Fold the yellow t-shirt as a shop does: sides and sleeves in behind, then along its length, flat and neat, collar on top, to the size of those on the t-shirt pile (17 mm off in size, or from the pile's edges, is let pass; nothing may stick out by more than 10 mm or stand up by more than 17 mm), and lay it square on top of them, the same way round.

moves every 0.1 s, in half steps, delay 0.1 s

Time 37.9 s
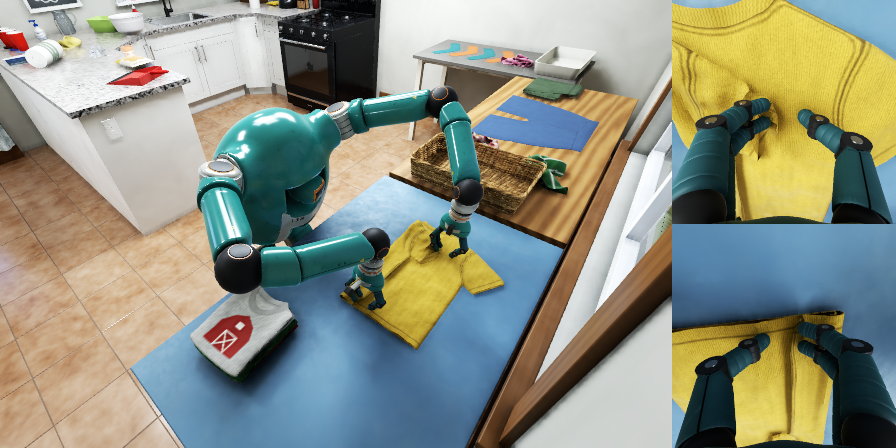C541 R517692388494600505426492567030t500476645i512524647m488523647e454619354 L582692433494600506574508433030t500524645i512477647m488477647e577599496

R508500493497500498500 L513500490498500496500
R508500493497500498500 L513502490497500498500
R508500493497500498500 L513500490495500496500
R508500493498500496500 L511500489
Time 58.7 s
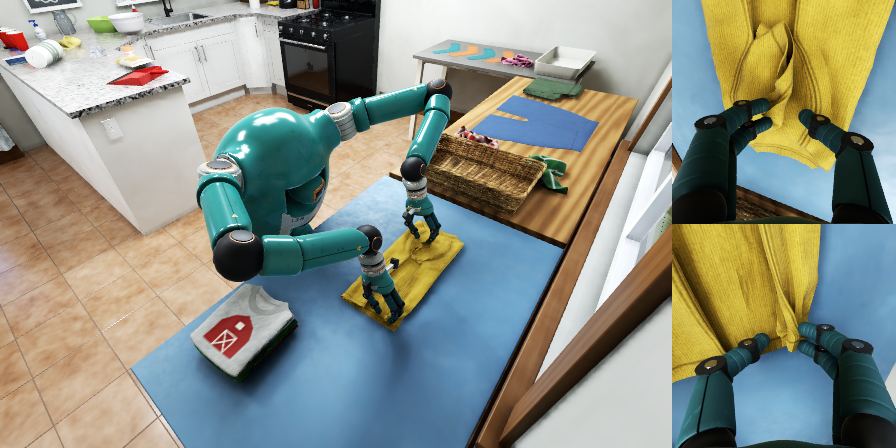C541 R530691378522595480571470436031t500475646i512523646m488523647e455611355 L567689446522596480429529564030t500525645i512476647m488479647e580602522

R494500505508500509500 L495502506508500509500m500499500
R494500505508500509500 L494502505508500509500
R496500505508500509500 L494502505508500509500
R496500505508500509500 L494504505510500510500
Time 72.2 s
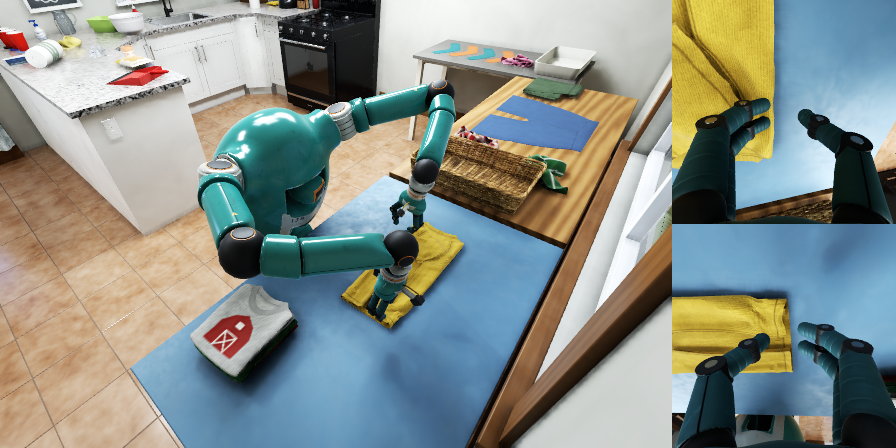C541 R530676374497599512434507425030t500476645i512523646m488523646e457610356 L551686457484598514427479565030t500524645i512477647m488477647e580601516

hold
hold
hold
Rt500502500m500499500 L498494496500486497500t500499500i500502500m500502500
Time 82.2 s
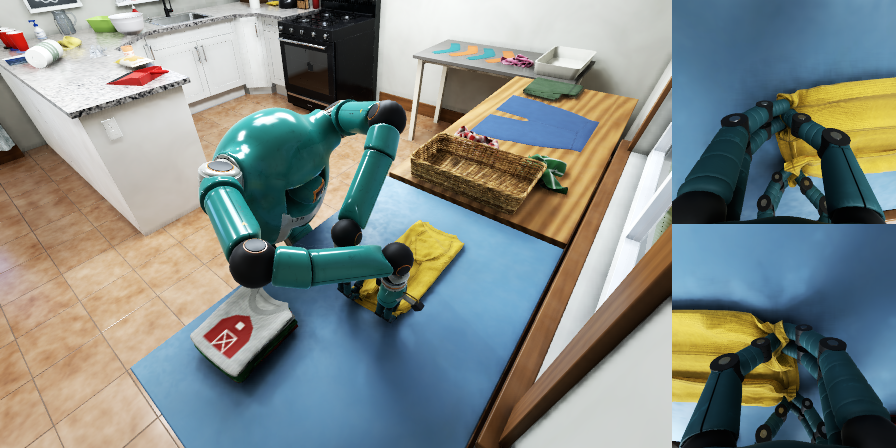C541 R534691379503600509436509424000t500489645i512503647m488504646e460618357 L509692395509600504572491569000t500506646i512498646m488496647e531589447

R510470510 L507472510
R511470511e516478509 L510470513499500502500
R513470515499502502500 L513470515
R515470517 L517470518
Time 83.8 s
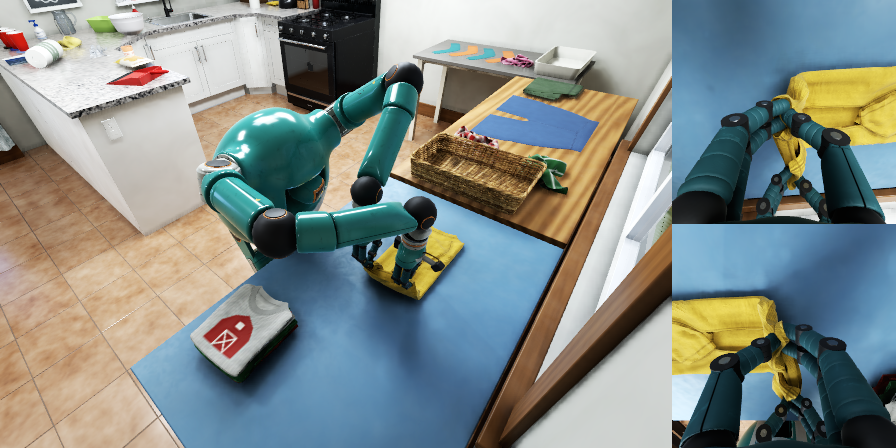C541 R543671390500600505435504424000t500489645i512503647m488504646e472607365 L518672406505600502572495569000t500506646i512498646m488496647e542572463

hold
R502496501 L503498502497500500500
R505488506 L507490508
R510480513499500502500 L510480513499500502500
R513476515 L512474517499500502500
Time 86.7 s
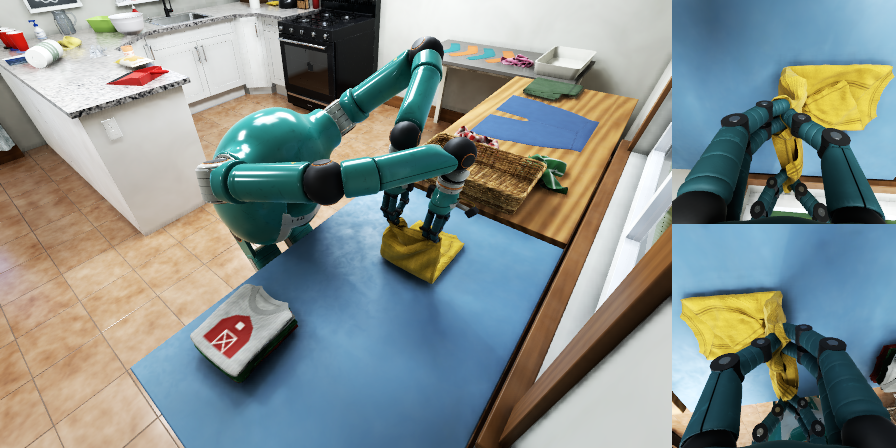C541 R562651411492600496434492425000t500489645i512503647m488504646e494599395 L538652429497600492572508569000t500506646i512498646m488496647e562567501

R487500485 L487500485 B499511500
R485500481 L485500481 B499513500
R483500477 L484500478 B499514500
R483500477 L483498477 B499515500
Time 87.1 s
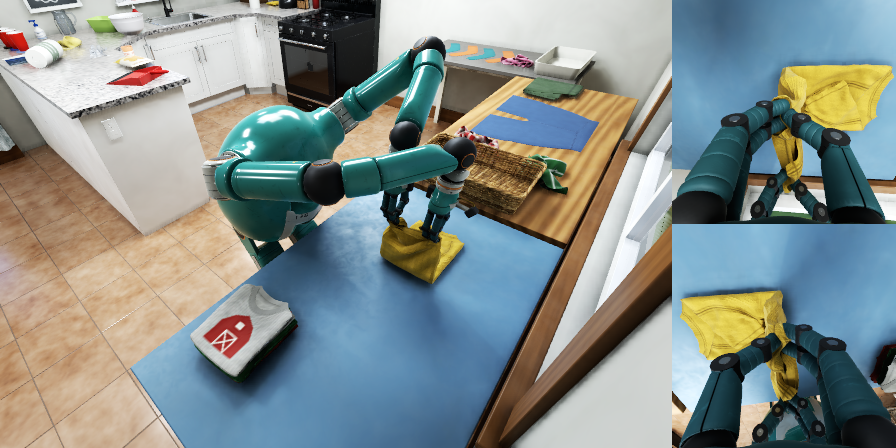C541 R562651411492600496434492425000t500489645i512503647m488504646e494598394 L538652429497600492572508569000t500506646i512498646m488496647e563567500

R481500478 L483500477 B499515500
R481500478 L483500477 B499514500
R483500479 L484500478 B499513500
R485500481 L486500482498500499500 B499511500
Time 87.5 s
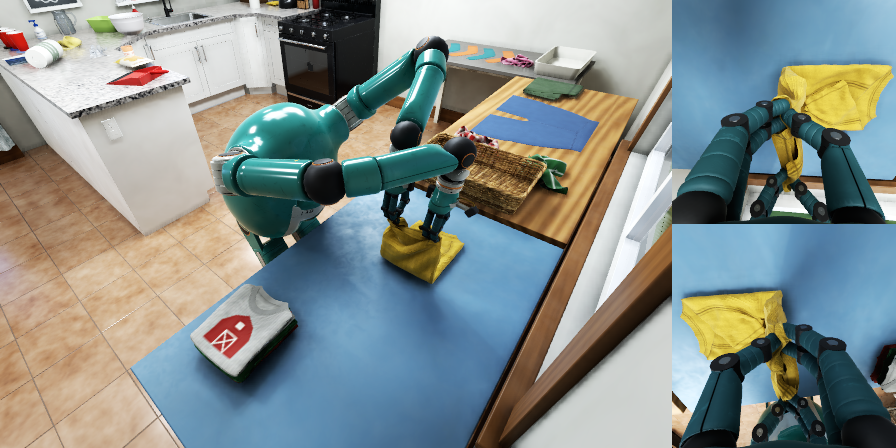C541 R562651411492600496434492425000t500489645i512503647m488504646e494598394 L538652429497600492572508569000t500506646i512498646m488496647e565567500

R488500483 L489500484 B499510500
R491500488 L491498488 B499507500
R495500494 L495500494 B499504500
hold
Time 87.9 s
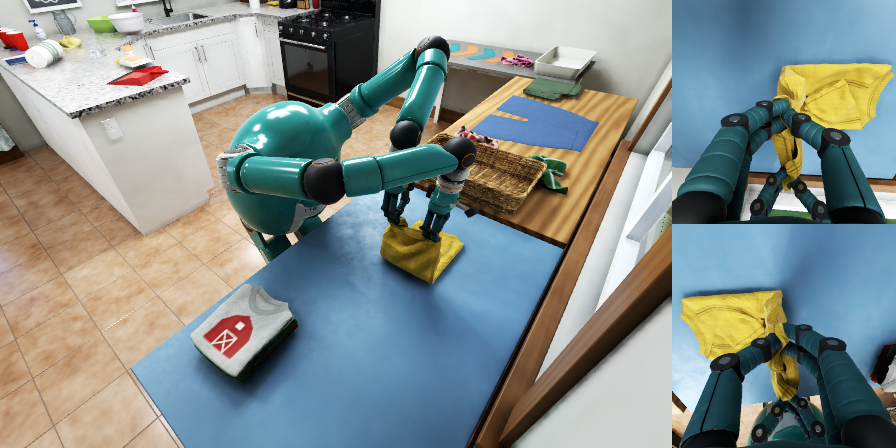C541 R562651411492600496434492425000t500489645i512503647m488504646e494598394 L538652429497600492572508569000t500506646i512498646m488496647e566567500

R498500496 L497500498 B500501500
R498500496 L498500496 B500502500
R498500496 L498500496 B500503500
R497500498 L498500496 B500503500
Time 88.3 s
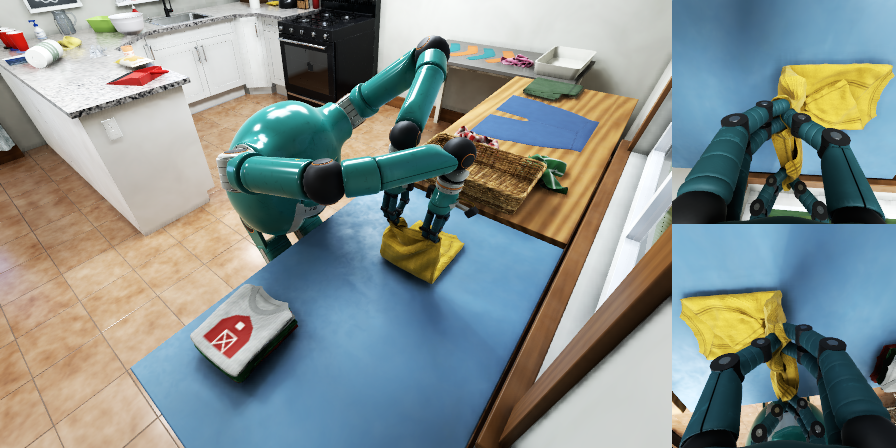C541 R562651411492600496434492425000t500489645i512503647m488504646e494598394 L538652429497600492572508569000t500506646i512498646m488496647e566567500

R494500495 L495500494 B500504500
R492500491 L492500491 B500505500
R493500490 L492500491 B500506500
R493498490 L493500490 B499507500
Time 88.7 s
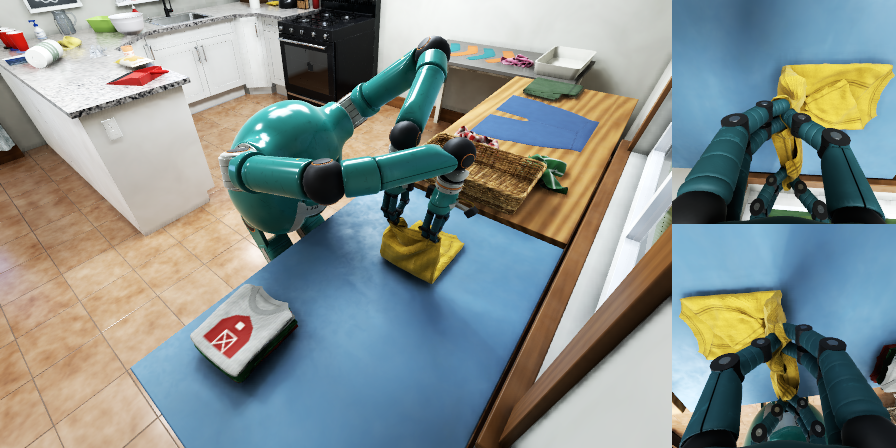C541 R562651411492600496434492425000t500489645i512503647m488504646e494597394 L538652429497600492572508569000t500506646i512498646m488496647e566567500

R491500488 L491500488 B499508500
R490500487 L490498487 B499508500
R490500487 L490498487 B499508500
R488500486 L489500484 B499509500
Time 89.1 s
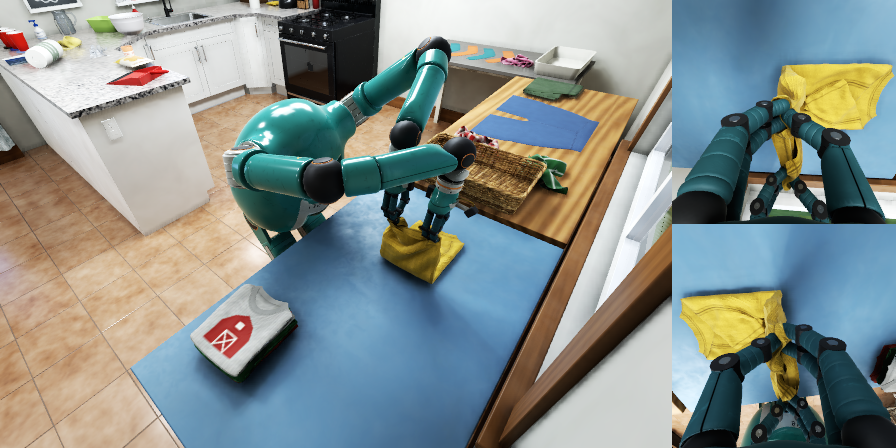C541 R562651411492600496434492425000t500489645i512503647m488504646e494597394 L538652429497600492572508569000t500506646i512498646m488496647e566567500

R488500486 L489500484 B500510500
R489500484 L489500484 B500510500
R488500483e486492489 L489502484 B499510500
R485500483 L486500482 B499511500
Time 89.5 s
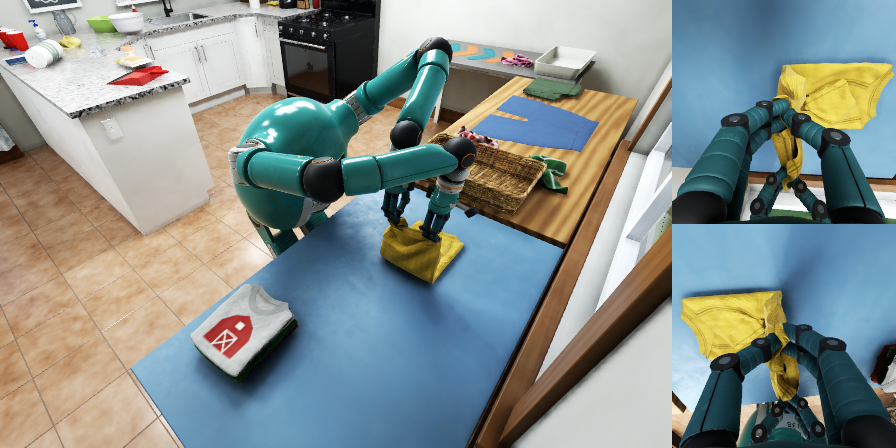C541 R562651411492600496434492425000t500489645i512503647m488504646e494597394 L538652429497600492572508569000t500506646i512498646m488496647e567567499

R485498483 L485498483 B499511500
R488500483 L487500485 B499511500
R488500483 L488500483 B499511500
R486500482 L486500482 B499511500
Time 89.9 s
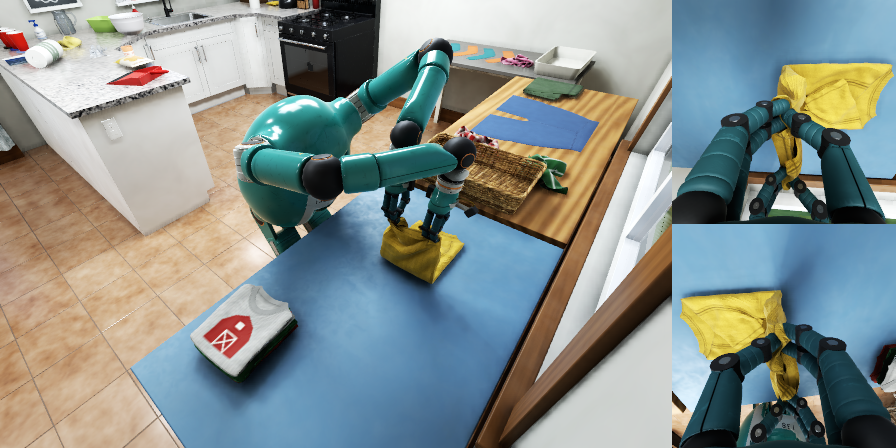C541 R562651411492600496434492425000t500489645i512503647m488504646e493596396 L538652429497600492572508569000t500506646i512498646m488496647e568568499

R488500483 L488500483 B499510500
R487500485 L488500483 B499510500
R487500485 L488500483 B499510500
R488500483 L489500484 B499510500
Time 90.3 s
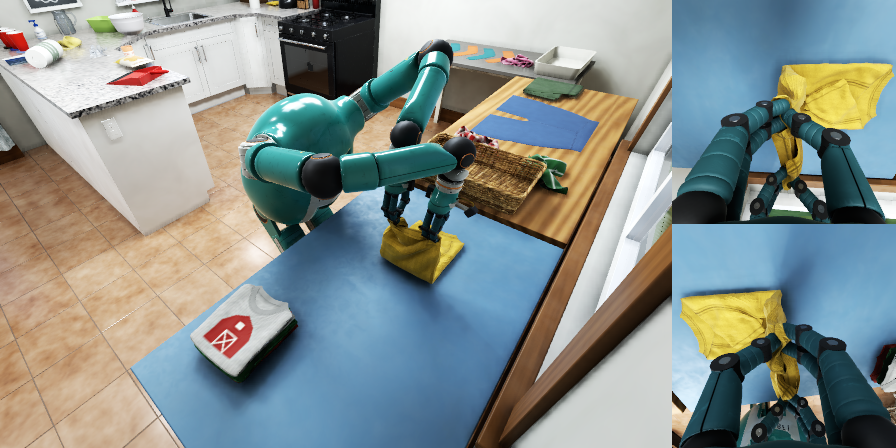C541 R562651411492600496434492425000t500489645i512503647m488504646e493596397 L538652429497600492572508569000t500506646i512498646m488496647e568569499

R488500486 L490500487 B499509500
R490500487 L490498487 B500508500
R490500487 L490500487 B500508500
R491500488 L490500487 B499507500
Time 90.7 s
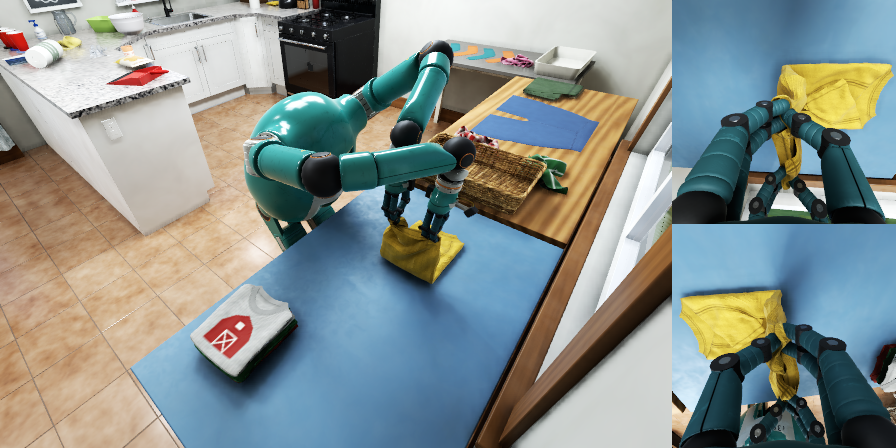C541 R562651411492600496434492425000t500489645i512503647m488504646e493596398 L538652429497600492572508569000t500506646i512498646m488496647e569570500

R493500492 L493500490 B499506500
R493498492 L493500492 B500506500
R494500491 L493500492 B500505500
R496502492 L498500493 B500504500
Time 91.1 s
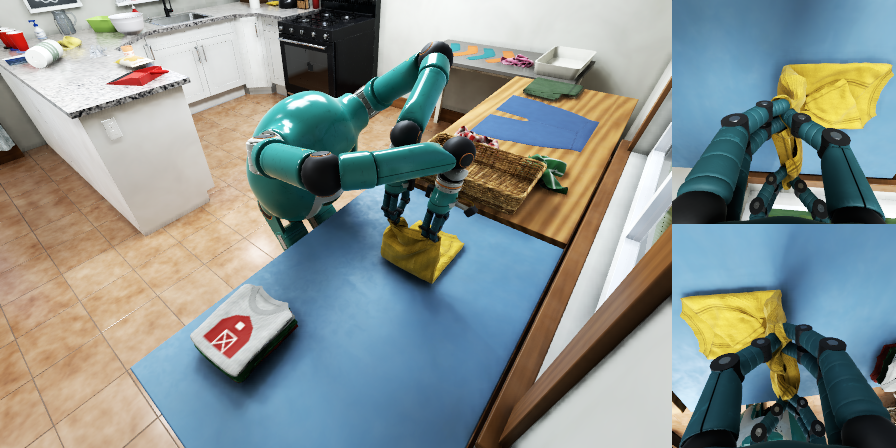C541 R562651411492600496434492425000t500489645i512503647m488504646e493596399 L538652429497600492572508569000t500506646i512498646m488496647e569570500

L496500495 B500503500
R497500498
R498500499
hold
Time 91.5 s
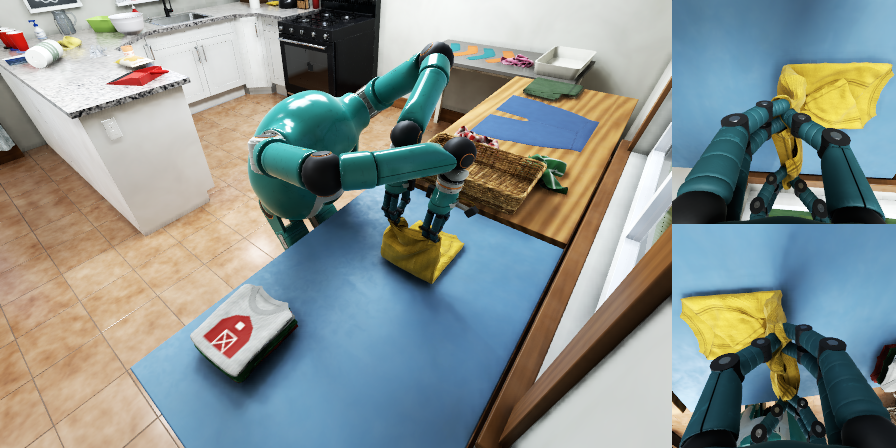C541 R562651411492600496434492425000t500489645i512503647m488504646e493596399 L538652429497600492572508569000t500506646i512498646m488496647e569571500

hold
L500500500
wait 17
R507500508497500500500 L507500508499500502500
R513500515 L512500517
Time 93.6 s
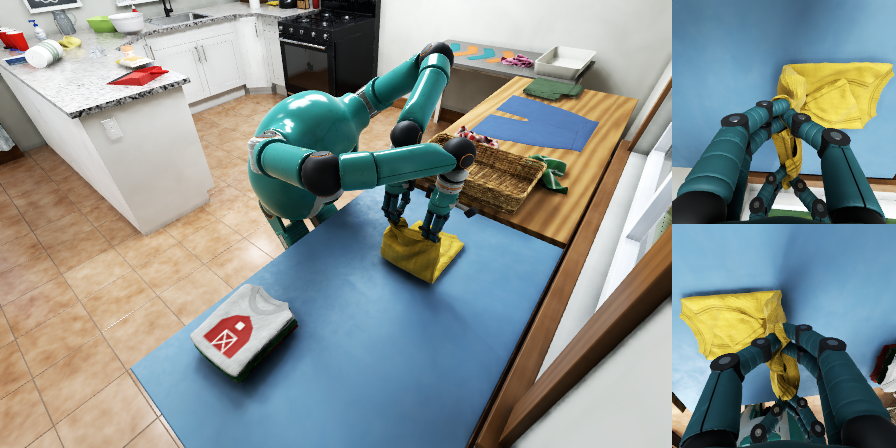C541 R562651411492600496434492425000t500489645i512503647m488504646e493596399 L538652429497600492572508569000t500506646i512498646m488496647e569571500

R519500522496500502500 L519500522498500503500
R519500522494500501500 L520500523495500504500
R520500523494500501500 L520502523495500504500
R520502523493500502500 L519502525
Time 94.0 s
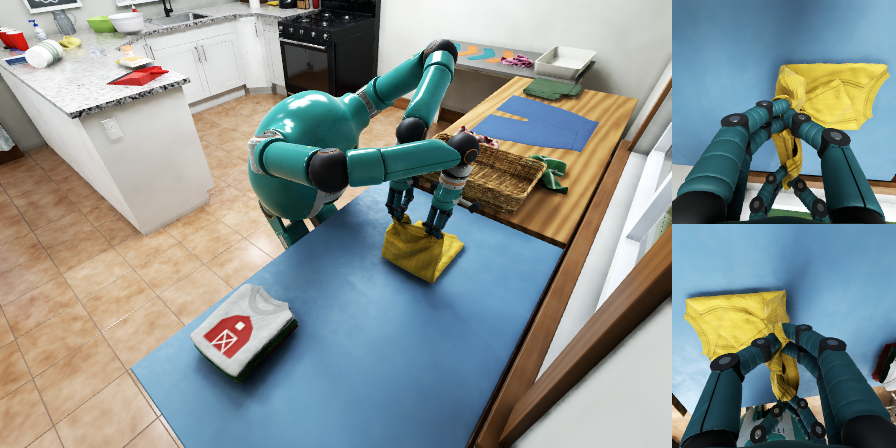C541 R565651415491599493434489425000t500489645i512503647m488504646e497596402 L542652433495599489571511569000t500506646i512498646m488496647e573570505

R520506523493500502500 L521504526498500503500
R520508523495500504500 L522506527496500505500
R522514524495500504500 L523514525496500505500
R522520524495500504500 L523520525496502505500
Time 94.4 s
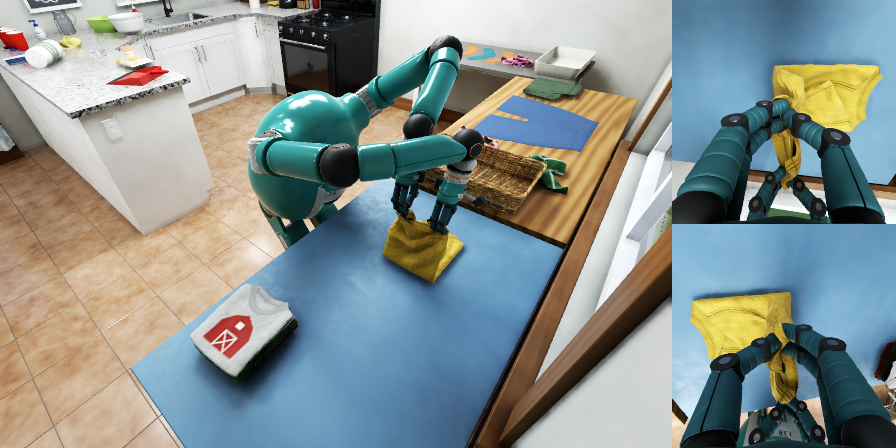C541 R569652420489599489435484426000t500489645i512503647m488504646e503596407 L546653438492599486571515569000t500506646i512498646m488496647e578569512

R522524524 L521524526495500504500
R522526524498500503500 L521526526495500504500
R520528523495500504500 L522528524496500505500
R521528521495500504500 L522528524498500503500
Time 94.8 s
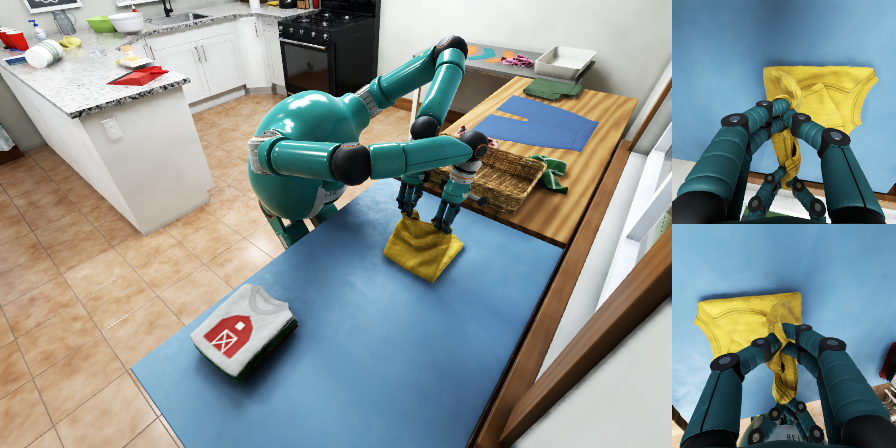C541 R574657425487598486435481426000t500489645i512503647m488504646e509599413 L551658444490598483571519568000t500506646i512498646m488496647e584571518

R520530520496502502500 L520530523498500503500
R517530521498502503500 L519530522496500502500
R517532521498500503500 L517532521495500504500
R518532519495500504500 L517532521496500505500
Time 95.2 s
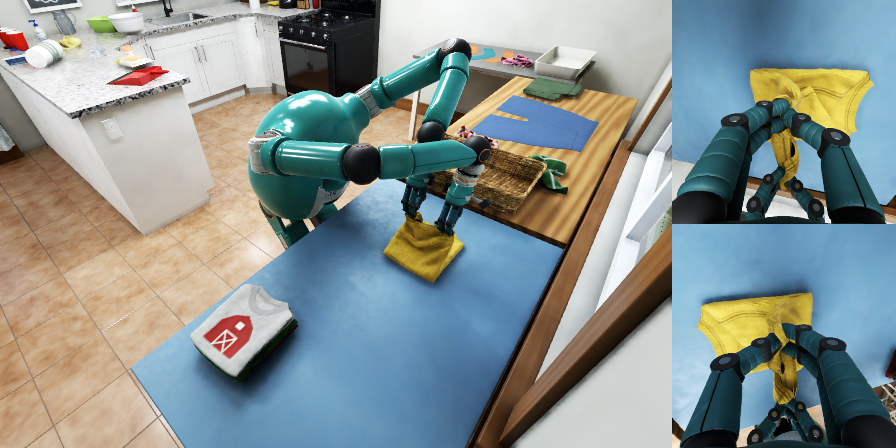C541 R578664429484597483435477428000t500489645i512503647m488504646e515603419 L555664448487597481570523567000t500506646i512498646m488496647e589574523

R517532518495500504500 L517532521498500503500
R517530518496500502500 L517532521498500503500
R517530518496500502500 L518530519496500502500
R517530518496500502500 L515530519496500502500
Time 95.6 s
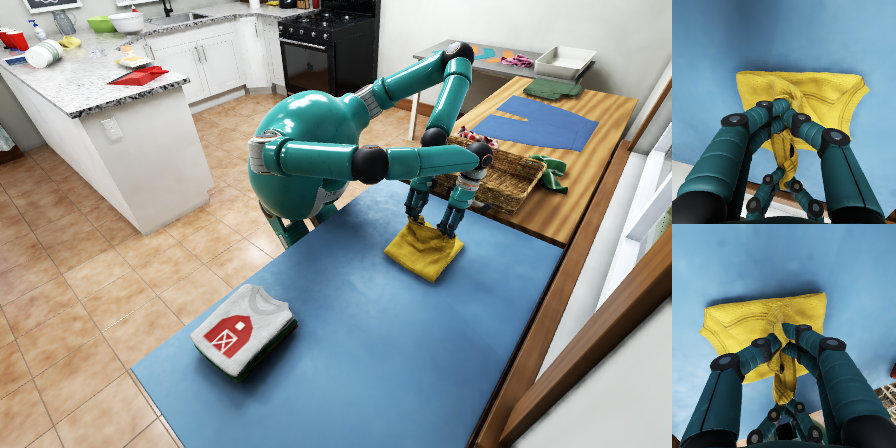C541 R582670433482596480436473428000t500489645i512503647m488504646e520607426 L559671453485596478570526567000t500506646i512498646m488496647e593578527

R514528518498500503500 L515530519496500505500
R515526517498500503500 L514528518496500505500
R515526517496500502500 L515526517498500503500
R513526515496500502500 L515524517496500502500
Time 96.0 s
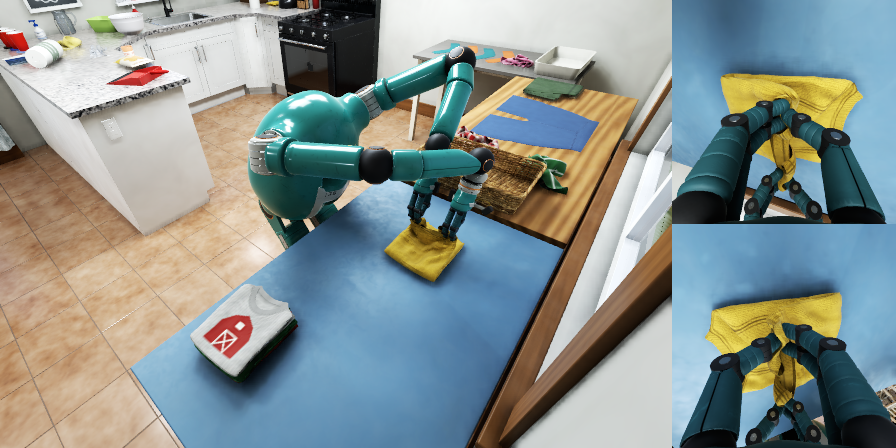C541 R585677437480595478436470429000t500489645i512503647m488504646e524612433 L562678457482595475569530566000t500506646i512498646m488496647e596582531

R512524514496500502500 L513524515
R513522513 L512522514498500503500
R511520511498500503500 L510522513
R510518510 L510520510499500502500e505506506
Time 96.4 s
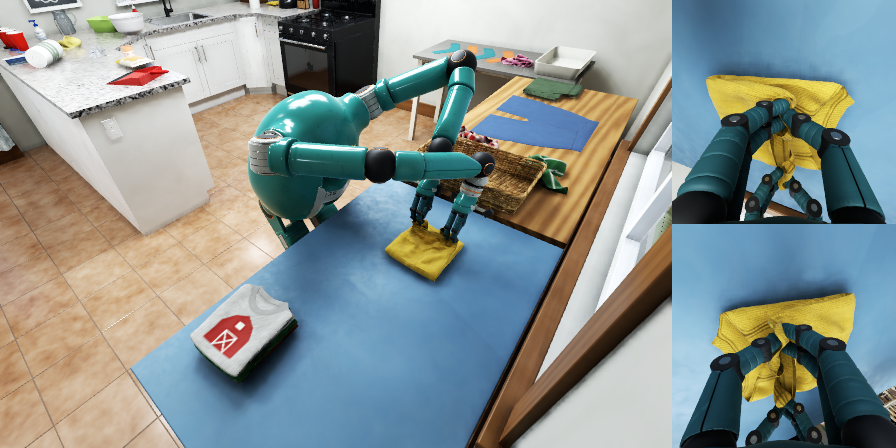C541 R587682440478595476436467430000t500489645i512503647m488504646e527617441 L565683460480594473568533565000t500506646i512498646m488496647e599585534

R505512506 L505510506
L502502501
R500500500
hold
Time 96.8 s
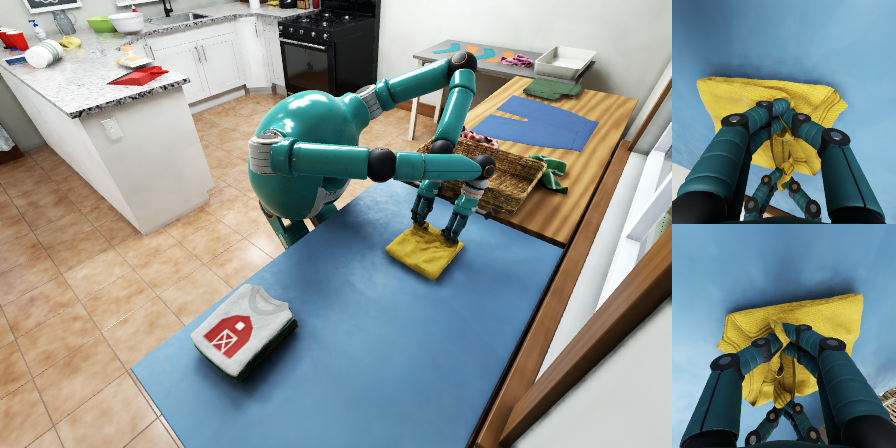C541 R589685442477594475437466430000t500489645i512503647m488504646e528620446 L566685462480594473568534565000t500505646i512498646m488496647e599586535

hold
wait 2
R502502501 L502502501
L503504502
R502504501 L503506502
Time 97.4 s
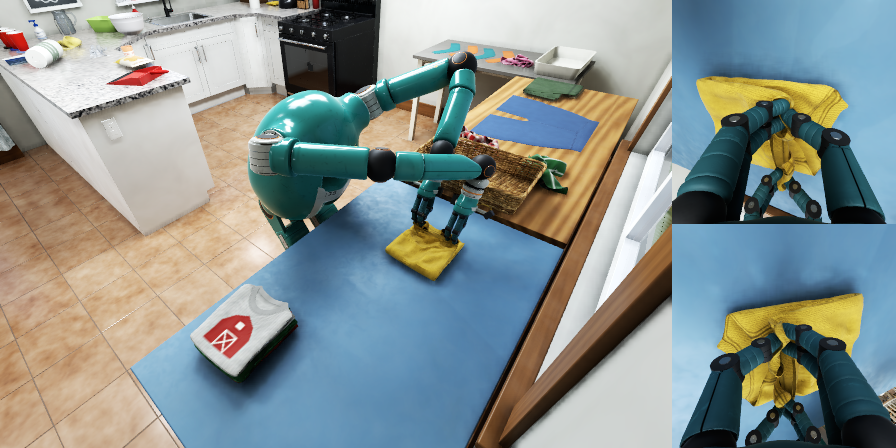C541 R589685442477594475437466430000t500489645i512503647m488504646e529621447 L567685462480594473568533565000t500505646i512498646m488496647e599586535

R502506501 L500506503
R503506502 L500504503
R503504502 L502504504
R502502501
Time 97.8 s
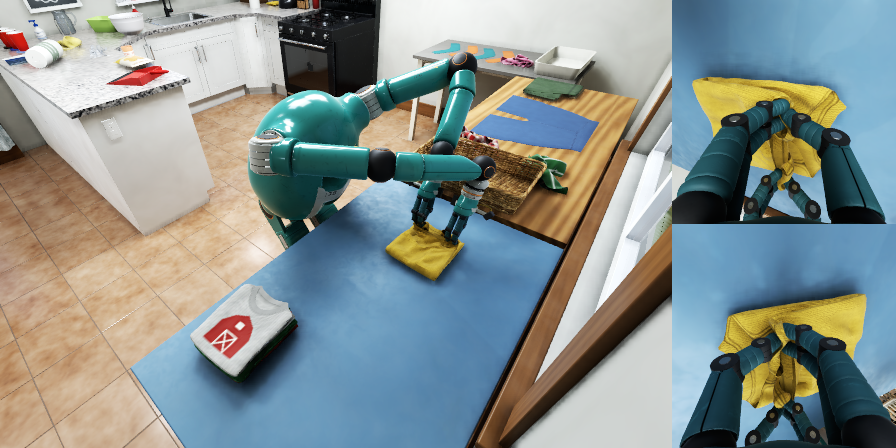C541 R589686442477594475437466430000t500489645i512503647m488504646e529622448 L567687462480594473568533565000t500505646i512498646m488496647e600587535

hold
hold
R503502502502500497500t500524487i500480489m500482490 L502502501501500498500t500475485m500521489
R505504506504500495500t500516492i500489493m500490494 L505502504505500496500t500485490i500509494m500512493
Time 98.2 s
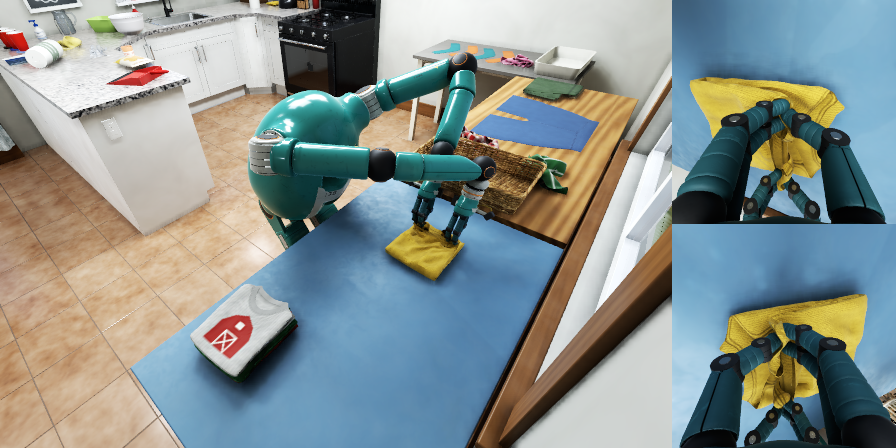C541 R589686442477594475437466430000t500489645i512503647m488504646e529622449 L567687462480594473568533565000t500505646i512498646m488496647e600587536

R505504506506500495500t500500498i500507498m500506499 L506504505508500493500t500503497i500492499m500495498
R506504505508500493500t500488500i500518499m500518500 L506504505508500493500t500517500i500481501m500482500
R506502505508500493500t500485501i500520500m500519500 L506502505506500495500t500520500i500479501m500480500
R505502506508500493500t500485502i500518501m500517501 L506502505506500495500t500519502m500482501
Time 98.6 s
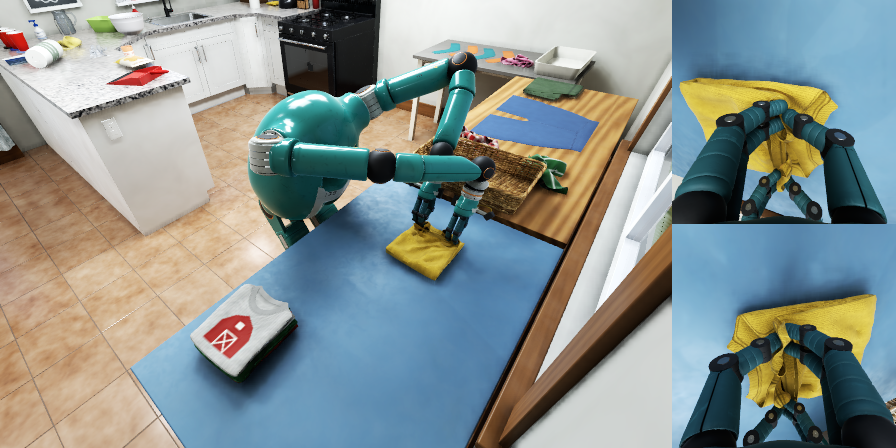C541 R591687444481596480435472429010t500485644i512512646m488513646e528621445 L569688464484596478569527567008t500513644i512489646m488488646e599585533

R505504506508500493500t500494501i500508501m500507501 L505502506508498493500t500508500i500492500m500492500
R506504505506500495500t500499500 L507502508508498493500t500501500m500498500
R506502505506500495500i500499500 L505502506508500496500
R507502508508500493500m500499500 L506502505508500496500
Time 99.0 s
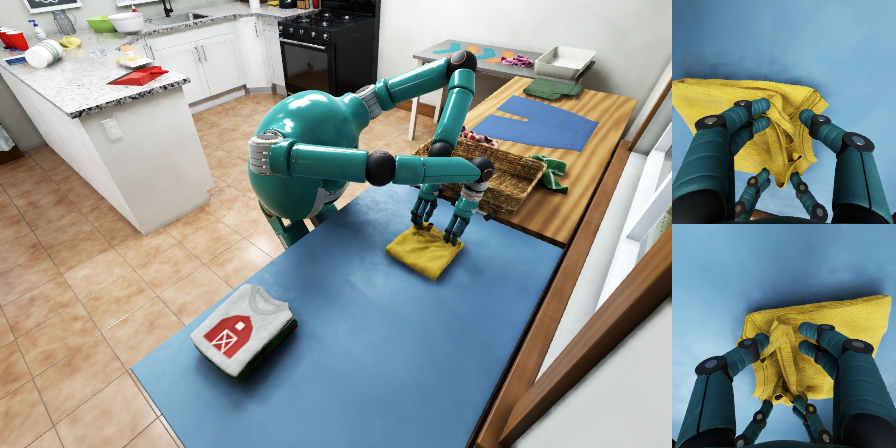C541 R592687445486598485434479428031t500475646i512524647m488524647e527621441 L570688465488598483570521569031t500525645i512477646m488476646e598584531

R505502506508500493500 L506502505508500493500
R505502506508500493500 L506502505508500493500
R505502506508500493500 L505502506508500493500
R506502505506500492500 L505502506508498493500
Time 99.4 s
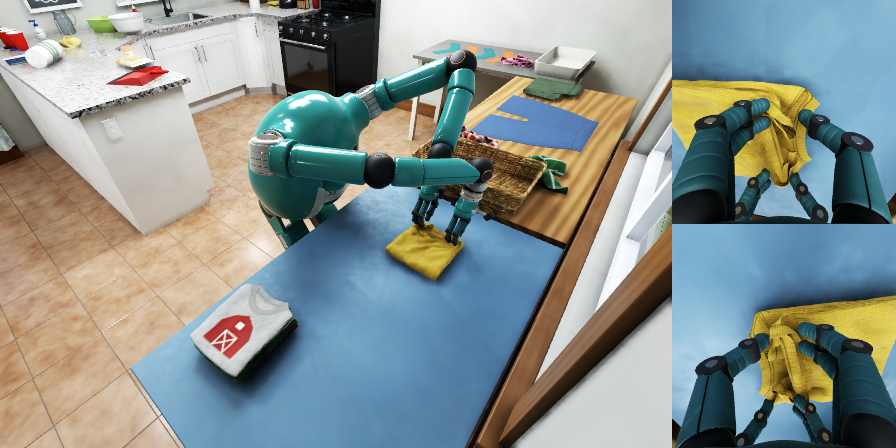C541 R593688446490599489434485427030t500476645i512523647m488523647e526620438 L571689466492599488570515569031t500524645i512477646m488477646e597583529

R506502505508500493500 L505500506508498493500
R505502506509500492500 L506500505509498492500
R505500506509500492500 L505500506509500492500
R505500506509500492500 L505500506509500492500
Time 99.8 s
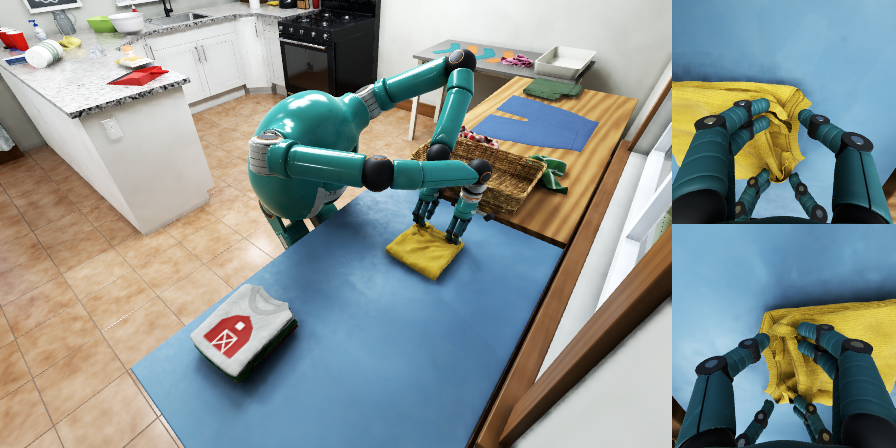C541 R595688448495600495433493426030t500476645i512523647m488523647e525620434 L573689468497600494570507571031t500524645i512477646m488477646e595582526

R505502506509500492500 L507500508509498492500
R505502506509500492500 L507502508509498492500
R506500505508500493500 L506502505508498493500
R508500506505500496500 L506500505505500496500
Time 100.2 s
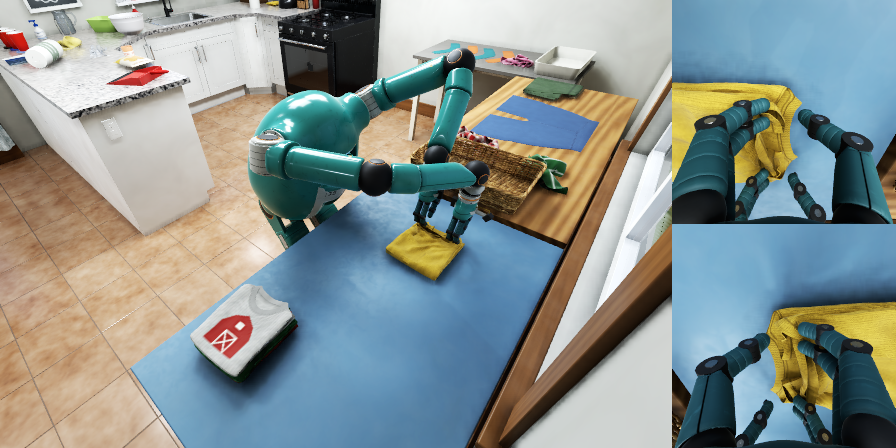C541 R596688449502600501433502426030t500476645i512523647m488523647e523620430 L574689470503600500570498572031t500524645i512477646m488477646e593580522

R508502509505500496500 L507500508504500498500
R508502509504500495500 L508500509504500495500
R507500508502500497500 L507500508504500495500
R507500508502500497500 L505500506504500498500
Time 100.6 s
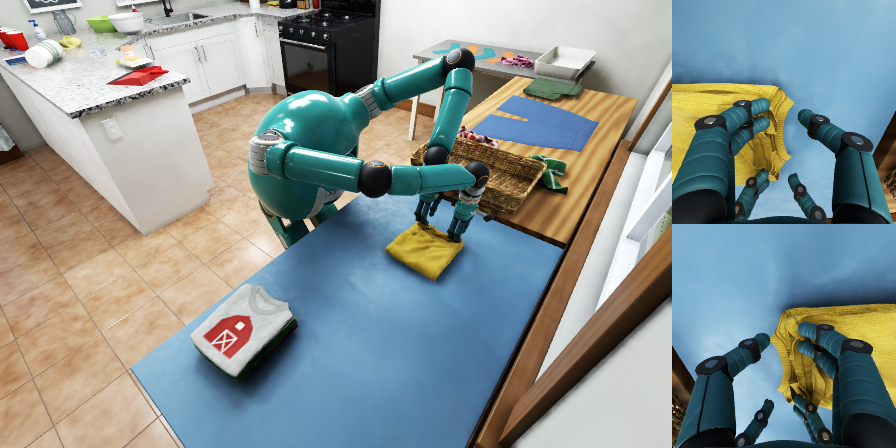C541 R598688451505600505433507426030t500476645i512523647m488523647e523621429 L576689471506600504569493572030t500524645i512477646m488477646e592580521

R508502509505500496500 L507500508504500498500
R508502509 L508502509504500495500
R507500508502500497500 L507500508504500495500
R507500508504500495500 L507500508504500498500
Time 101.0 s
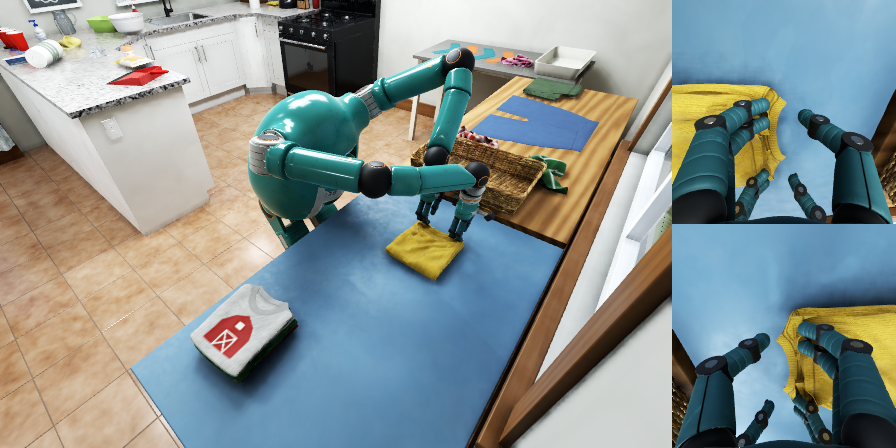C541 R600689453507599508433510427030t500476645i512523647m488523647e523622430 L577689473508599507569489571030t500524645i512477646m488477646e592580521

R507500508504500495500 L507500508504500498500
R508502509504500498500 L507502508502500497500e494494495
R508500509504500498500 L507500508504500495500
R507500508504500495500 L507500508
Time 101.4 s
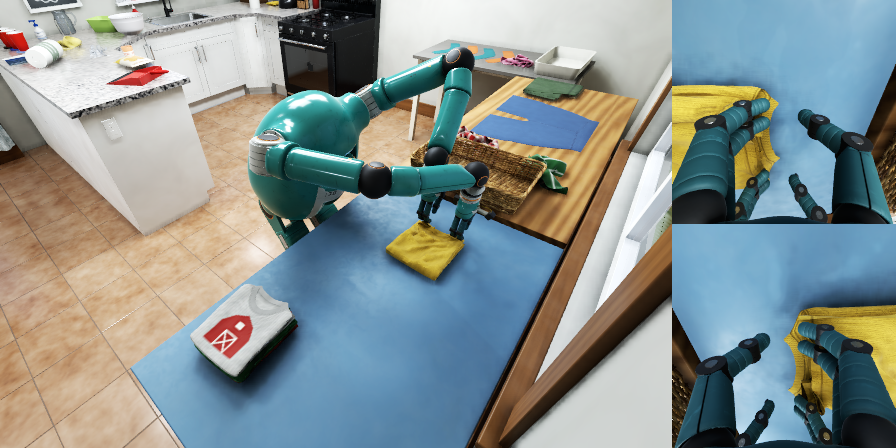C541 R601689455509599510433514427030t500476645i512523647m488523647e523622430 L579689474511599509569486571030t500524645i512477646m488477646e591579521

R507500508 L507500508502500497500
R508498509501500498500 L508498509e508508509
R510494510 L508494509501500498500e514510518
R508490509 L508490509e513508520
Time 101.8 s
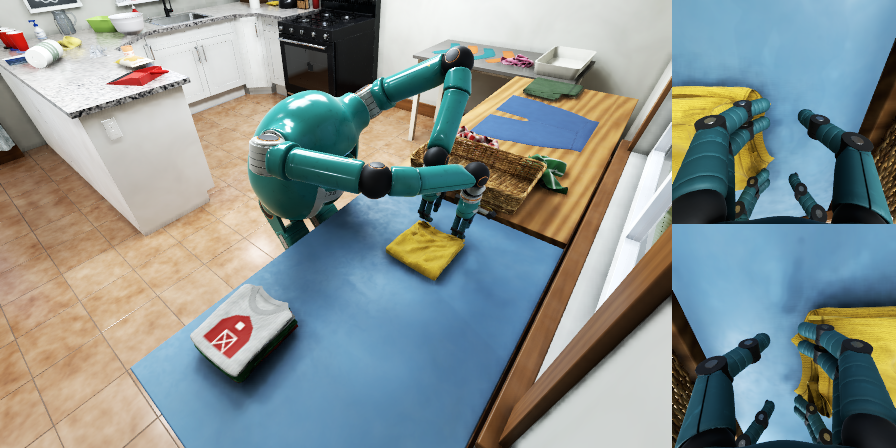C541 R603688457511599512434517427030t500476645i512523647m488523647e524623431 L580689476513599511569483571030t500524645i512477646m488477646e591579521

R508486509 L508486509e507502518
R508484506501500498500 L505484506
R504492505 L504492505
hold
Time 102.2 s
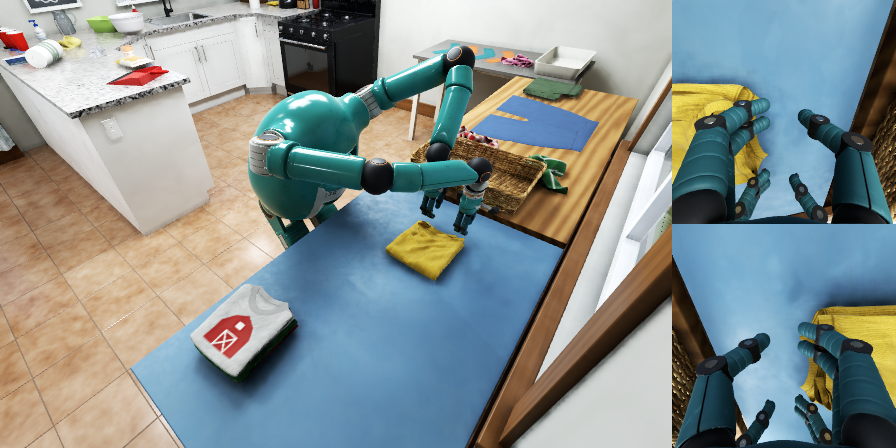C541 R605686458512599513434517427030t500476645i512523647m488523647e525622434 L582686478513599511569483571030t500524645i512477646m488477646e593579525

hold
L500500500
L498496499
R497496498 L496482495503500500500
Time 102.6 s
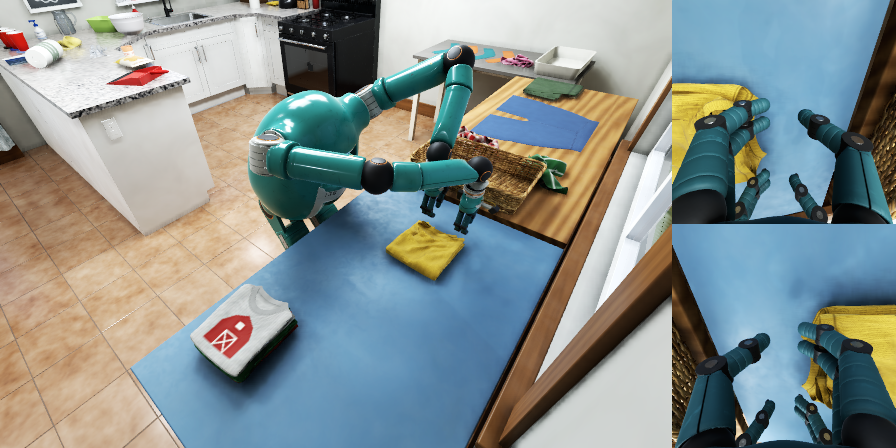C541 R605685459512598513434518427030t500476645i512523647m488523647e525621434 L582686478513598511568483571030t500524645i512477646m488477646e593579526

R495492494 L491468488504500498500
R494488491500498500500 L487466485502500497500
R494488491 L486474482502500497500
R493488492503498500500 L484486478502500497500
